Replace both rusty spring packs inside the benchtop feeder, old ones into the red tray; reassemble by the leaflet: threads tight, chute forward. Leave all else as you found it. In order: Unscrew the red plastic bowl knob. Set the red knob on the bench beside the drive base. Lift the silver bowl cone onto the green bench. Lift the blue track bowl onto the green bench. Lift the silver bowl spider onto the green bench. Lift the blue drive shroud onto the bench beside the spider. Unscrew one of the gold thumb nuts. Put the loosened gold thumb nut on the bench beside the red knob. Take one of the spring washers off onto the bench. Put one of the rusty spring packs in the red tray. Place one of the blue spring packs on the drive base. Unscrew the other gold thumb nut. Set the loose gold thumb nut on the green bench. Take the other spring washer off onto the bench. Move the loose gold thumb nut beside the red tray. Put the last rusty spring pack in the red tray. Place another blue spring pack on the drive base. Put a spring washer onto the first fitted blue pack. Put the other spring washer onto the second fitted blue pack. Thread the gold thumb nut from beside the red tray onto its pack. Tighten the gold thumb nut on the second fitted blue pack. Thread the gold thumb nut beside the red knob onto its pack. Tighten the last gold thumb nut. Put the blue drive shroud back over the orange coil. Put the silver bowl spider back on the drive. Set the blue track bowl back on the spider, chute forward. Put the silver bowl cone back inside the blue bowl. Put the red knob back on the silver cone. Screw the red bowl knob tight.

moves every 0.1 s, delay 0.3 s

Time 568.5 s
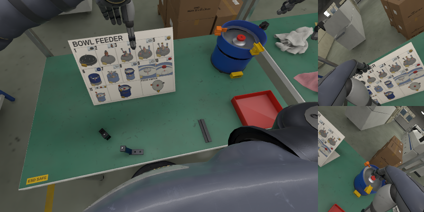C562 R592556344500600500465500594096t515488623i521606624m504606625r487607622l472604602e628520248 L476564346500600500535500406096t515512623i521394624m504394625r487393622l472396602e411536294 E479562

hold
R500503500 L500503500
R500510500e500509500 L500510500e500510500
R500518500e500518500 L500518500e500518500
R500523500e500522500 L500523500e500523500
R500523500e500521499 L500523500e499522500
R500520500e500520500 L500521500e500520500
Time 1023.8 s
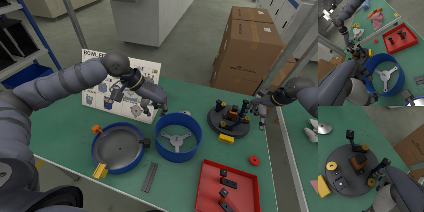C548 R604628346493594466493534594071t515488623i515605623m506543574r490540566l478539560e617567261 L495600332500600499400500505017t515476624i515431625m506457574r490460566l478461559e397570314 E520548

R504501496
R504501496499500500500
R503500495
R503499495
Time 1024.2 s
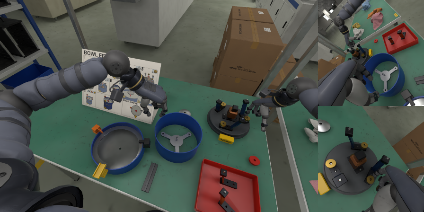C548 R605628344494594466494534594071t515488623i515605623m506543574r490540566l478539560e618567259 L495600332500600500400500505017t515476624i515431625m506457574r490460566l478461559e397570314 E520548

R503500494
R502500494i501499501
R502500494
R502500494
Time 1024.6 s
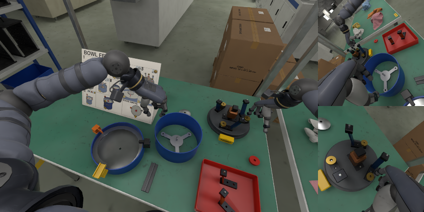C548 R607628342494593465494535594072t515488623i515607623m506543574r490540566l478539560e620567258 L495600332500600499400500505017t515476624i515431625m506457574r490460566l478461559e397570314 E520548

R502501493i501494502
R500500493i501494502e504497495
R498500494i501494502e504495495
R497499494i502494502e503499495
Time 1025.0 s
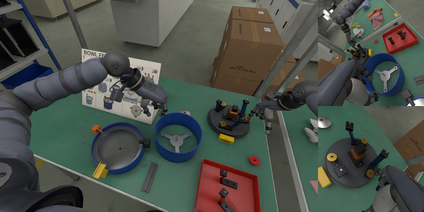C548 R608628340494593465494535594073t515488623i514608623m506543574r490540566l478539560e621567255 L495600332500600499400500505017t515476624i515431625m506457574r490460566l478461559e397570314 E520548

R495499494e502502496
R494500495e502500496
R494500497
R492500498i503497501
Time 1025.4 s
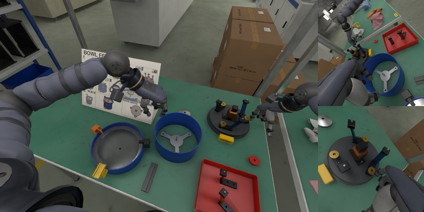C548 R607628337494593465495535594070t515488623i514602624m506543574r490540566l478539560e622567253 L495600332500600499400500505017t515476624i515431625m506457574r490460566l478461559e397570314 E520548

R491500498i504497501
R491500498i504498501
R493500500i503499501
R494500501i501499500
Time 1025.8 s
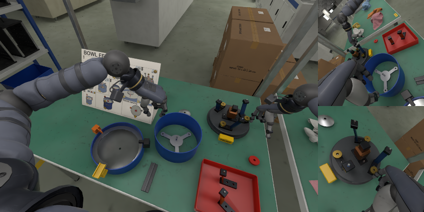C548 R605628336494593465495535594068t515488623i515599625m506543574r490540566l478539560e623566252 L495600332500600500400500505017t515476624i515431625m506457574r490460566l478461559e397570314 E520548

R494500501i500499500
R495500502i498505499
R495500503i498508498
R495499504i498507498
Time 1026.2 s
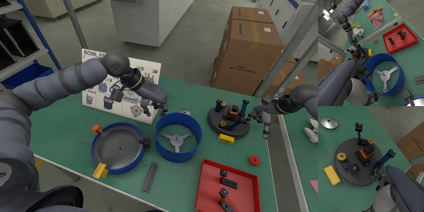C548 R602628336494593465494535594067t515488623i518597626m506543574r490540566l478539560e623567253 L495600332500600499400500505017t515476624i515431625m506457574r490460566l478461559e397570314 E520548

R496499505i499508497
R497499506i499509497
R498499507i499511496
R500499508i499512496
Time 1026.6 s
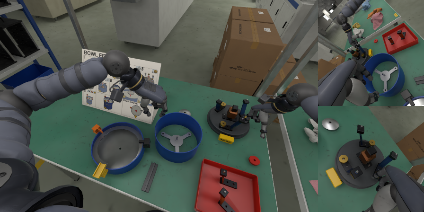C548 R600628338494593464494535593068t515488623i516599626m506543574r490540566l478539560e622567254 L495600332500600500400500505017t515476624i515431625m506457574r490460566l478461559e397570314 E520548

R503500507i499509496
R504500507i498508497
R504500505
R504499504i498500500
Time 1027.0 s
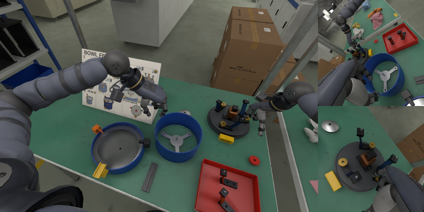C548 R600628340494593465493535593073t515488623i516609623m506543574r490540566l478539560e620567257 L495600332500600500400500505017t515476624i515431625m506457574r490460566l478461559e398570314 E520548

R505499503i500496502
R505500503i501494502
R505500502i501494502
R506500501i500495502
